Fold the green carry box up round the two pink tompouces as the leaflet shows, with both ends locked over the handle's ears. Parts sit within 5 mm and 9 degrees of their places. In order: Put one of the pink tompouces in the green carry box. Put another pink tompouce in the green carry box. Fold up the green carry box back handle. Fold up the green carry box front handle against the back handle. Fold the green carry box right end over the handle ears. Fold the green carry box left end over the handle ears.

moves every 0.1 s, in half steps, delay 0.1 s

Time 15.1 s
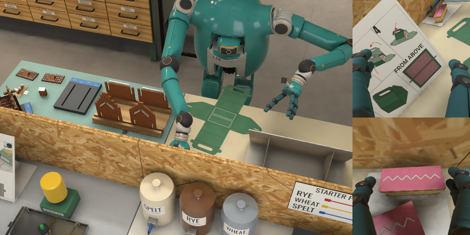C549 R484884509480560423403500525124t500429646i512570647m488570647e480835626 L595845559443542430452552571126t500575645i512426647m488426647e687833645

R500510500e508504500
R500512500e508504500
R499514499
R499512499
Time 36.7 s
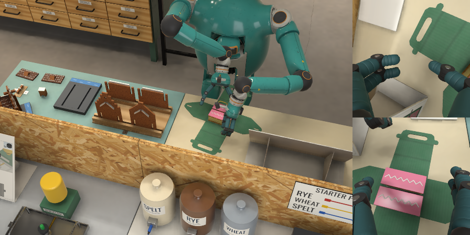C549 R530870593490573433401495510126t500425645i512574647m488574647e478779630 L535869551473592472503529595039t500533632i512477631m488477631e619833594

R432494446499446507500e387484554 L475514486506502492500t500493497i500505500m500505500
R431496448500446506500e395488560 L489510494t500495499i500505500m500505500
R431494448500446506500e401500562 Lt500495500
R431494445500446506500e411510561 Lt500493500
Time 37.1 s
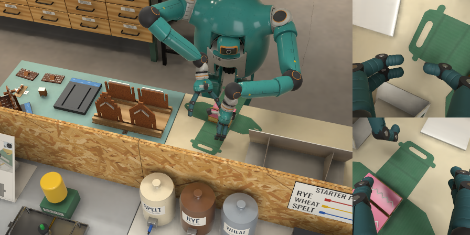C549 R516869582513574434405491471126t500425645i512574647m488574647e455777642 L531871550476594475505527596027t500526629i512482631m488482631e613832593

R431492445497448506500e434508552 Lt500495500
R438496452499452504500e468496533 Lt500495500
R450498459499458504500 Lt500500499i500501500m500501500
R467492468497470503500 Lt500498499i500503499m500503499
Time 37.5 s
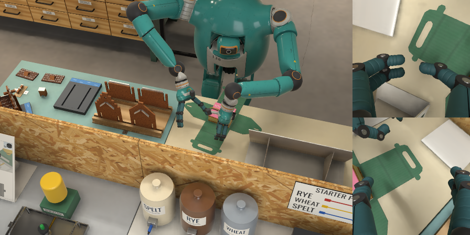C549 R502868572533574441421487440126t500425645i512574647m488574647e447775650 L531871550476594475505527596021t500520629i512483631m488483631e613832593

R480494480499480501500 Lt500498500i500499500m500499500
R492498492 Li500499500m500499500
R497500497
hold
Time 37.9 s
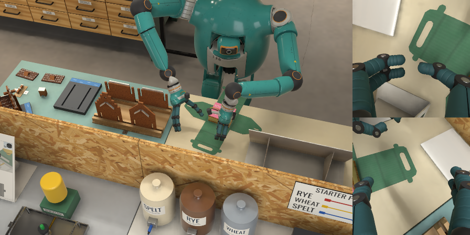C549 R500867569537574444427487433126t500425645i512574647m488574647e451772649 L531871550476594475505527596019t500518629i512483631m488483631e613832593

hold
R500500500 B500501499
B500505491
B499513476
B499521462
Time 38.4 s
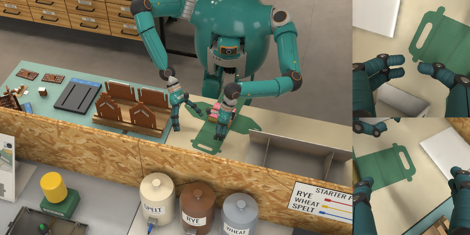C549 R498867570536574443425487436126t500425645i512574647m488574647e452772651 L529871550475594476508527596019t500518629i512482631m488482631e612832591

B499526453
B500527452
B500523459
B500515473
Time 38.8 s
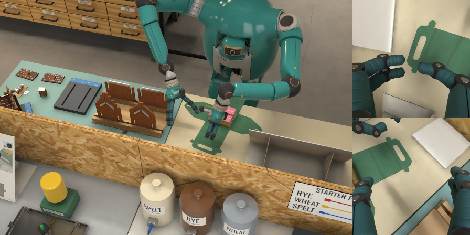C549 R492867576527574439417486446126t500425645i512574647m488574647e457772663 L520871552472594479521527594019t500518629i512482631m488482631e607832582

B500506489
hold
hold
hold
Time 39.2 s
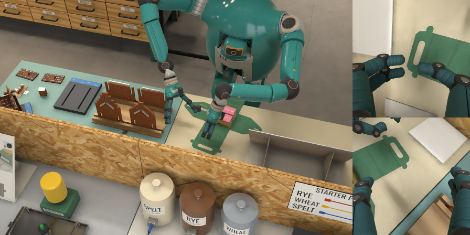C549 R491867578526574438416487448126t500425645i512574647m488574647e458772665 L519871553472594480523527594019t500518629i512482631m488482631e607832581

hold
hold
hold
R500502500
R504508499 L497508497501502496500
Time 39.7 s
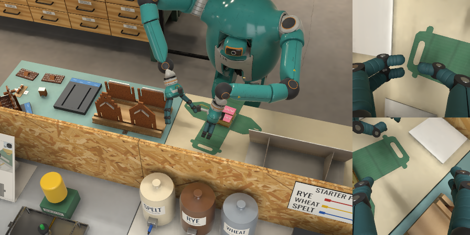C549 R491867577526574438416486448126t500425645i512574647m488574647e458772665 L519871553472594480523527594019t500518629i512482631m488482631e607832581

R510518496 L496520493506506489500
R517534491 L491536486511512480500
R523546486 L489548480514518475500
R525548486 L487552482516518473500
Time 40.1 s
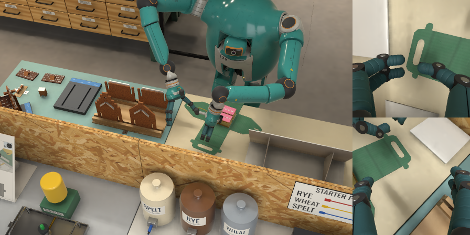C549 R494873576526574438416487448126t500425645i512574647m488574647e456780662 L518876551481597487531519593019t500518629i512482631m488482631e597830583

R524544487 L489550483514516475500
R521536490499498501500 L490540484510514479500
R516528493 L494528489507510484500
R510516496 L499516493503506492500
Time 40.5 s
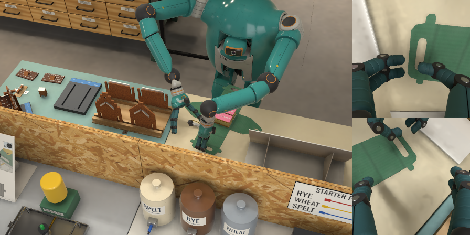C549 R499882573526574438416486447126t500425645i512574647m488574647e455789658 L516887548498600499544502590019t500518629i512482631m488482631e579827590

R504506499
L501502499499500499500
L501500499
hold
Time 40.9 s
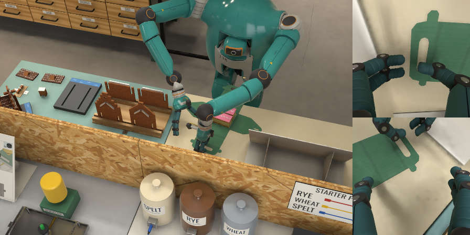C549 R500883573526574438416486447126t500425645i512574647m488574647e454790658 L516888547499600499545501589019t500518629i512482631m488482631e577826591

hold
R503504500 L500504500
R504508499 L499510501
R508514497 L499518504
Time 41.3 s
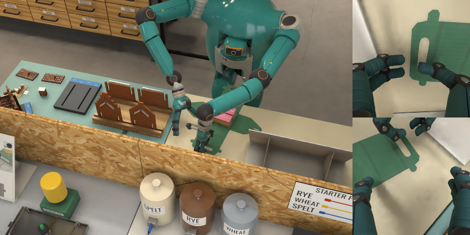C549 R500884573526574438416486447126t500425645i512574647m488574647e454791657 L516888547500600499545501589019t500518629i512482631m488482631e577827591

R511520494 L497524506
R510522496 L497526503500498500500
R507520499 L499522501
R503514500 L499516501
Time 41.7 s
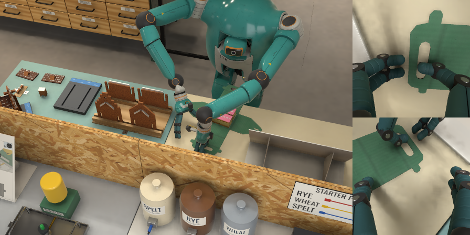C549 R502888572526574438416486447126t500425645i512574647m488574647e454796656 L515893548500600499544501590019t500518629i512482631m488482631e576829593

L500512500
R501502499 L500508500
L500506500
R500502500503500500500
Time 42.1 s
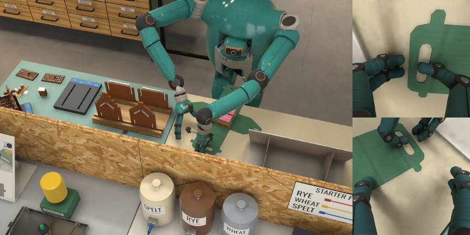C549 R503889572526574438416486447126t500425645i512574647m488574647e454797656 L516895548500600499544501590019t500518629i512482630m488482630e575830593

hold
R500500500500500500500 Lt500501501
hold
R499500499
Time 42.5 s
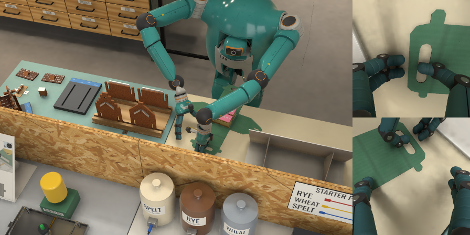C549 R503889573527575439416486447126t500425645i512574647m488574647e454797655 L515895548500600499544501590019t500518629i512482630m488483630e575830593

Li500501500
Lt500496501i500505501m500505501
Li500505500
Li500505500m500505500
Lt500502500i500505500m500505500
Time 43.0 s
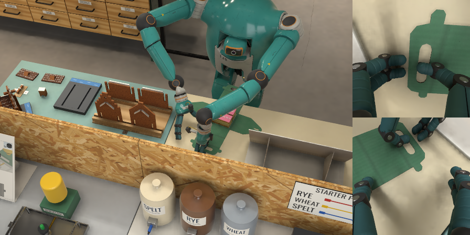C549 R503889573527575439416486447126t500425645i512574647m488574647e455797655 L515895548500600499545501590011t500515629i512487630m488487631e575830593

Li500505500m500505500
Li500505500m500505500
Li500505500m500505500
Lt500499500i500500499m500500499
